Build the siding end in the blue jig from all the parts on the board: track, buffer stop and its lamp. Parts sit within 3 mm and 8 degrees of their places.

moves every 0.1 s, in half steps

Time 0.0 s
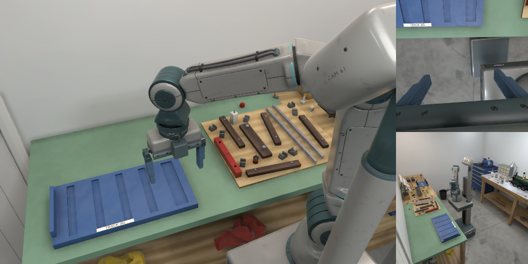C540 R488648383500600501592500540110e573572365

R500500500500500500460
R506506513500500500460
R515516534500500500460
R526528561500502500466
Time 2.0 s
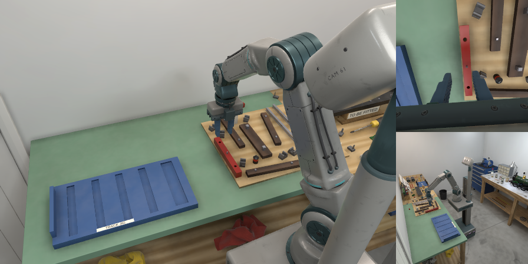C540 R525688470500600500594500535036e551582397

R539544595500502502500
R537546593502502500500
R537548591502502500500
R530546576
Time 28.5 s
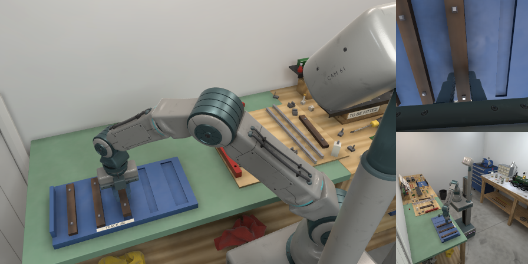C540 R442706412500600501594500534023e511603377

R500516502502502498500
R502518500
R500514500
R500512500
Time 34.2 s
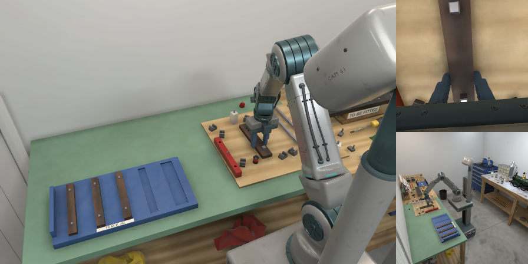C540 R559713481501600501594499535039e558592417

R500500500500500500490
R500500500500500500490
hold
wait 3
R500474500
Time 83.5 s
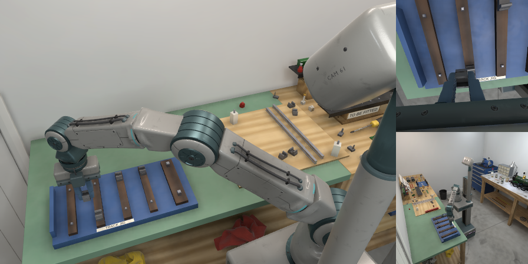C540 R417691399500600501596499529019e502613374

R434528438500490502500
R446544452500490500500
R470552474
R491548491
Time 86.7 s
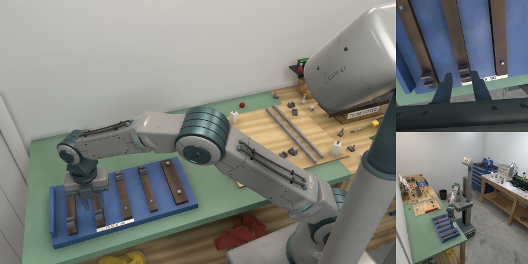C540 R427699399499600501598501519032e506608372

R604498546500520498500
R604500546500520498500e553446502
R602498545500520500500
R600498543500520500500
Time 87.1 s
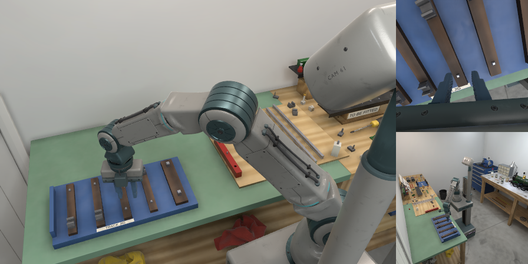C540 R450698409499600501600501504032e518595373

R602500545500522498500
R602500547500522498500
R602500545500520498500
R602500545502520498500
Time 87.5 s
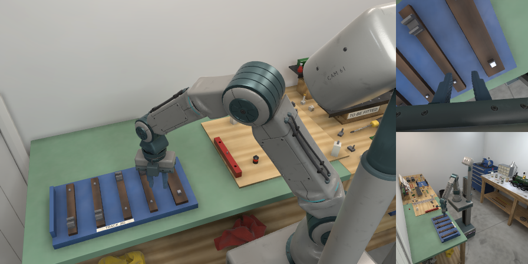C540 R473698419500600501599500488032e529587376

R600500547502520500500
R600500545500520500500
R602500547500522498500
R600500545500522498500
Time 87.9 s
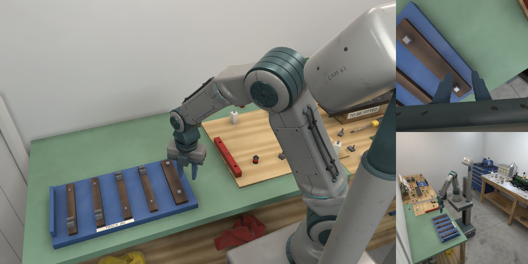C540 R492698428500600501597501474032e540582379

R600500545500520500500
R602500547500520500500
R602500545500520498500
R600500545500522498500
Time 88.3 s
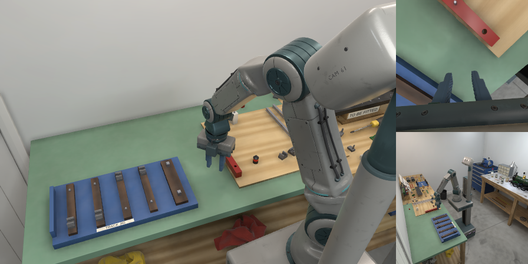C540 R518698439500600501590500457032e548579382

R600500545500522500500
R600500547500520500500e519498517
R600502547500520500500
R600502545502520498500
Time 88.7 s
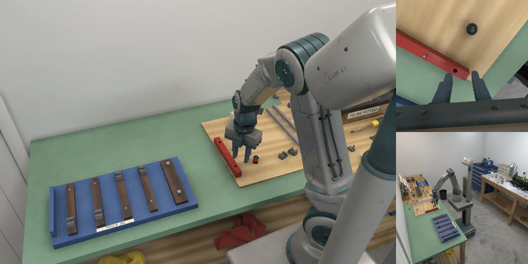C540 R540699449500600500582500443032e554578387

R602504547502522498500
R600506547500520500500
R600506547500520500500
R600510547500522500500
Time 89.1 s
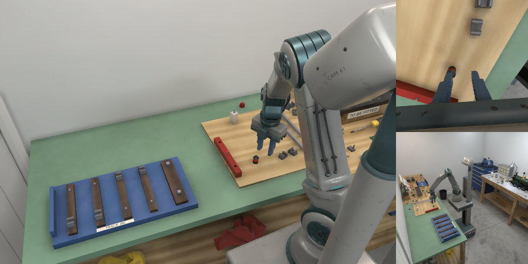C540 R560699458500600501574500433032e557580395

R596516544500520500500
R574522535502514498500
R548524521502510498500
R522514511
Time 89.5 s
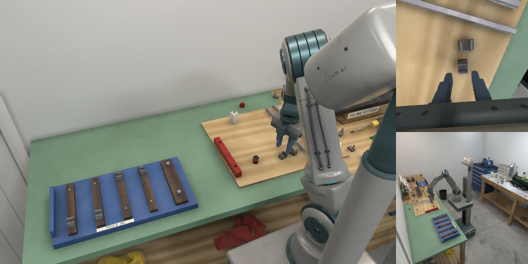C540 R579704466501600501564500423032e559584405

hold
R500500500
hold
R500502498
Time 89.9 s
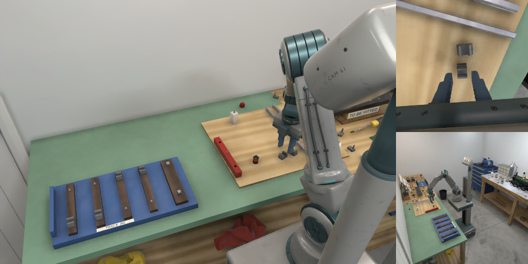C540 R580705466501600501564500423032e559584406

R498510498
R495522497500502500500
R497534496
R500542498
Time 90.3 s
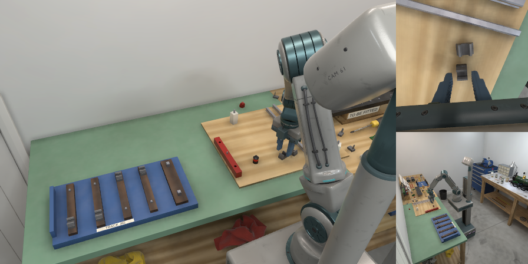C540 R580709466501600501563500422032e558586409

R500532500
R500516502
R500504500
hold
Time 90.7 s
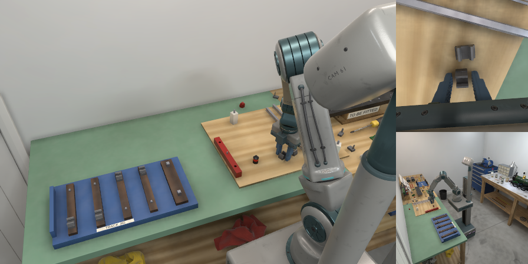C540 R580714466501600501563500422032e558588412

hold
R500500500500500500467
hold
hold
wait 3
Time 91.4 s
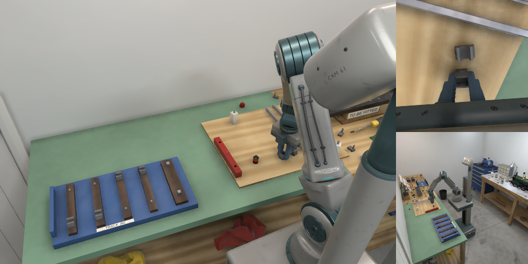C540 R580714466501600501563500422019e558588412

R491476495500498500500
R478452489500492500500
R452444475500482500500
R425450463500474500500
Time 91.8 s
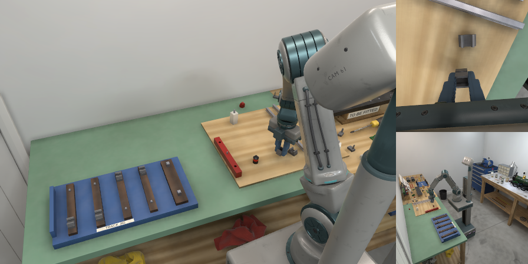C540 R576707464501600501566500425019e558583403

R410464455500470500500
R405478452500470500500
R401488453498470500500
R401494451498470500500
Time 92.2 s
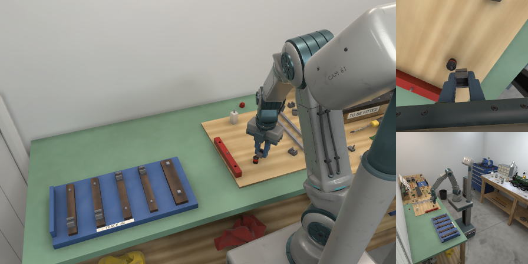C540 R556700455501600502581500442019e557578391

R401496451500470500500
R401498451500468500500
R401500453500468502500e474500476
R401500453498470502500e470504478
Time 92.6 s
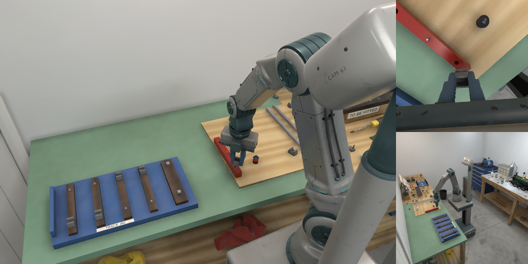C540 R534700444501600502593499463019e553578384

R399498451498470500500
R401500453500470500500
R401500453500470500500
R401500451500470500500
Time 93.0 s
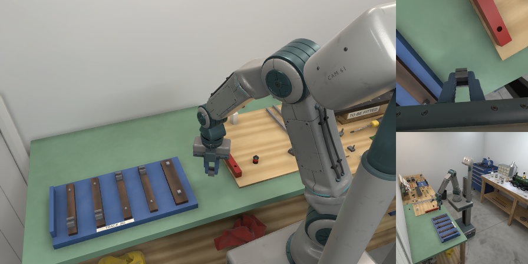C540 R512700434501600502599499485019e546579380

R401498453500470502500
R401500453500470502500
R401500453498470500500
R401502453498470500500
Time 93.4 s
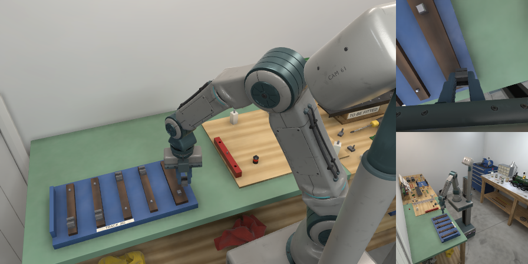C540 R490700423500600502600499508019e537583378

R401504453500470502500
R406506454500470502500
R423510461500478500500
R448514476500486500500
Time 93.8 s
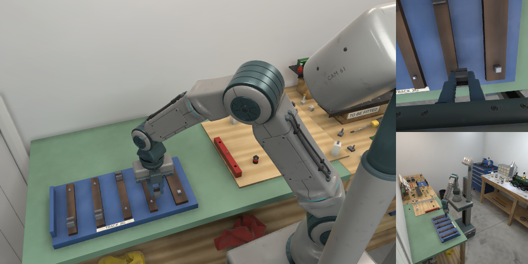C540 R468701413500600501595500530019e527588376

R474510488
hold
hold
hold
